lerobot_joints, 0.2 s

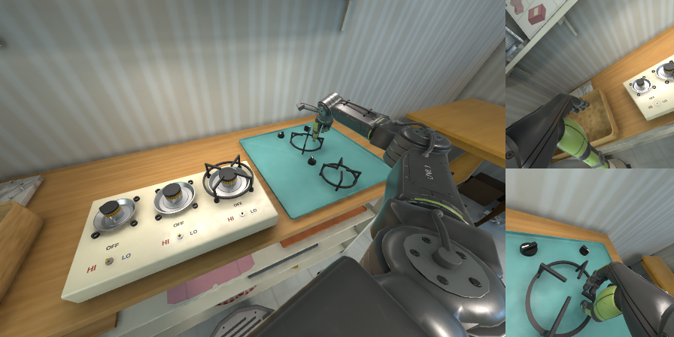R joints 82 71 -83 62 60 -63 51, 522 -654 926, 0 0 -100, 60 -80 0, 17, tips 15 31 125, 23 63 126, 6 63 125, -10 40 66, -21 39 59. L joints 27 122 18 102 122 -89 20, 303 387 1289, 0 0 -100, -100 0 0, 96, tips 15 12 123, 21 -106 124, 4 -106 125, -13 -107 122, -28 -104 102. Torso joints 387. Base. Head -32 43. Camera 91 -44 1362, 62 -38 -68, -52 -85 0
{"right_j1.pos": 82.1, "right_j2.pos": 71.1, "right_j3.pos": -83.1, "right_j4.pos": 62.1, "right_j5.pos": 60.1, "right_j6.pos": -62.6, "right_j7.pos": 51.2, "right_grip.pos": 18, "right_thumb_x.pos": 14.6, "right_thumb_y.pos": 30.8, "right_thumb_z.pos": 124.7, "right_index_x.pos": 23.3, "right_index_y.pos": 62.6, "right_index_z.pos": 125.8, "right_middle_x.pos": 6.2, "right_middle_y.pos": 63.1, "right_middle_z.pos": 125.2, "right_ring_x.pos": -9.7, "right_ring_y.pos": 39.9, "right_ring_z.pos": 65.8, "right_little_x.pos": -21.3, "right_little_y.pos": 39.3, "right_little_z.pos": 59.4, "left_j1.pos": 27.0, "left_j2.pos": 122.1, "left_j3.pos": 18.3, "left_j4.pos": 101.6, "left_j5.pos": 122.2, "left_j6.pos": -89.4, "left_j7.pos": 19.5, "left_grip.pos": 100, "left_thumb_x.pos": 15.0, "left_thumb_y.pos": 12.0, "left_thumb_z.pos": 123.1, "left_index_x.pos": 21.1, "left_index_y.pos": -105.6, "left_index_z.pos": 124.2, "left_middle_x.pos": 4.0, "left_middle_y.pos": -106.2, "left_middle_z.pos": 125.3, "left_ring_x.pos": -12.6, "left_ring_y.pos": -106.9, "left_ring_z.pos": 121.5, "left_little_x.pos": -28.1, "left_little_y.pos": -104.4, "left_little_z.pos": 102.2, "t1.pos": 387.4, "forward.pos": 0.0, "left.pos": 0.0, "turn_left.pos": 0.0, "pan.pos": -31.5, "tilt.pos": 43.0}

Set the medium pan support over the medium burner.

{"right_j1.pos": 82.1, "right_j2.pos": 71.1, "right_j3.pos": -83.1, "right_j4.pos": 62.1, "right_j5.pos": 60.1, "right_j6.pos": -62.6, "right_j7.pos": 51.2, "right_grip.pos": 7, "right_thumb_x.pos": 14.6, "right_thumb_y.pos": 36.0, "right_thumb_z.pos": 124.6, "right_index_x.pos": 23.2, "right_index_y.pos": 57.4, "right_index_z.pos": 125.6, "right_middle_x.pos": 6.2, "right_middle_y.pos": 58.8, "right_middle_z.pos": 125.1, "right_ring_x.pos": -9.8, "right_ring_y.pos": 39.9, "right_ring_z.pos": 65.8, "right_little_x.pos": -21.1, "right_little_y.pos": 39.3, "right_little_z.pos": 59.5, "left_j1.pos": 27.0, "left_j2.pos": 122.1, "left_j3.pos": 18.3, "left_j4.pos": 101.6, "left_j5.pos": 122.2, "left_j6.pos": -89.4, "left_j7.pos": 19.5, "left_grip.pos": 100, "left_thumb_x.pos": 15.0, "left_thumb_y.pos": 12.0, "left_thumb_z.pos": 123.1, "left_index_x.pos": 21.1, "left_index_y.pos": -105.6, "left_index_z.pos": 124.2, "left_middle_x.pos": 4.0, "left_middle_y.pos": -106.2, "left_middle_z.pos": 125.3, "left_ring_x.pos": -12.6, "left_ring_y.pos": -106.9, "left_ring_z.pos": 121.5, "left_little_x.pos": -28.1, "left_little_y.pos": -104.4, "left_little_z.pos": 102.2, "t1.pos": 387.4, "forward.pos": 0.0, "left.pos": -0.1, "turn_left.pos": 0.0, "pan.pos": -31.5, "tilt.pos": 43.0}
